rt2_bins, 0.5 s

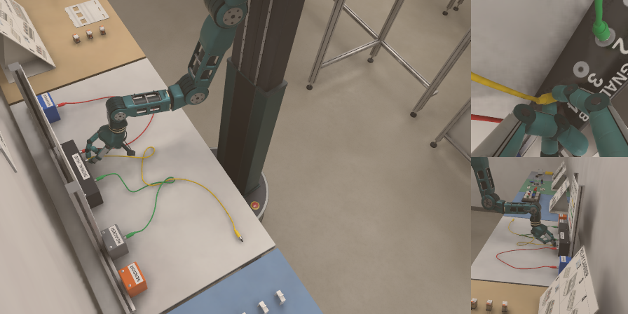R 541 -131 903, 73 -12 -67, 66 -10 74, 19, tips 0 29 103, 11 6 153, -11 6 153. Base. Camera 801 755 2256, -42 -35 -84, -75 65 10

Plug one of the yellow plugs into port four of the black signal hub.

0 128 128 128 128 128 128 202 128 128 129 142 136 132 113 137 133 128 128 128
